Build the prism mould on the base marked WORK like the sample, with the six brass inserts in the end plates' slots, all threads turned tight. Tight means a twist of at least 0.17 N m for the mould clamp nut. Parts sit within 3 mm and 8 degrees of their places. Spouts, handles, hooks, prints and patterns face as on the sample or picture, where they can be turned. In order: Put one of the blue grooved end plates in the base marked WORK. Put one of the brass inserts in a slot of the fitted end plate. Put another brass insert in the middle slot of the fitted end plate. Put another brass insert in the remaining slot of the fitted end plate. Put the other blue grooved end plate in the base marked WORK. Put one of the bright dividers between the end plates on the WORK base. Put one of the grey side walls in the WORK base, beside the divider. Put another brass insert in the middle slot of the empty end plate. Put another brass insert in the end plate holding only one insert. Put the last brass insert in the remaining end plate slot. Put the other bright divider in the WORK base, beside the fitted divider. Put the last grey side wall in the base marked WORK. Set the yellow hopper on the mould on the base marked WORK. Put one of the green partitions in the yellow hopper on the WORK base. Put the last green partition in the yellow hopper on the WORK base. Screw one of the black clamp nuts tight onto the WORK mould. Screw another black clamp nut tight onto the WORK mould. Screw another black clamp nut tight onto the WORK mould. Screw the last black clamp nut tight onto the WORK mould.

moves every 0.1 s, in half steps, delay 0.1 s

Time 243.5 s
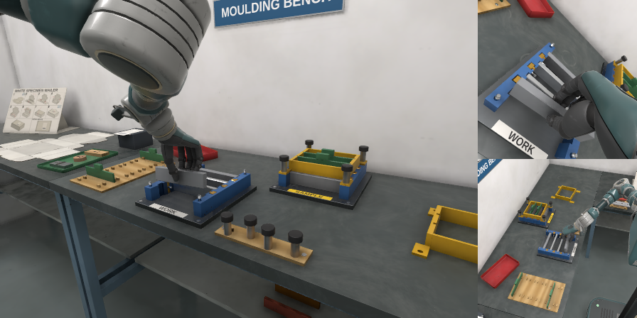C518 R461562421500600499543501590009t516534624i522558625m505558625r487557621l473559609e479488325

hold
R497498499500502500500
R497502499503504501500
R497508499503506501500
R497510497503508501500
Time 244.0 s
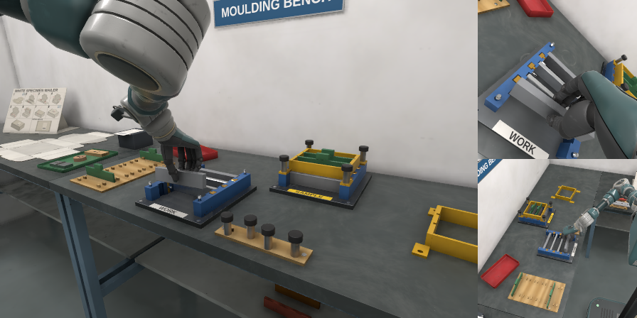C518 R461563421500600500545500590009t516534624i522558625m505558625r487557621l473559609e479488325

R497508497503508501500
R497504499503506501500
R497504499
R497506499
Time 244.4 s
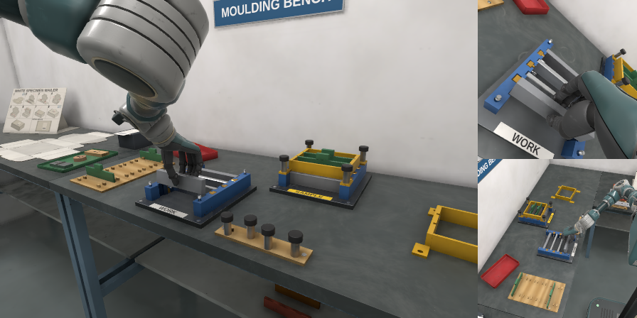C518 R461566421498600502549499587009t516534624i522558625m505558625r487557621l473559609e478490325

R498504501
R499500503t503538480i498477489r501497499l500498500
R499498504
R501498504
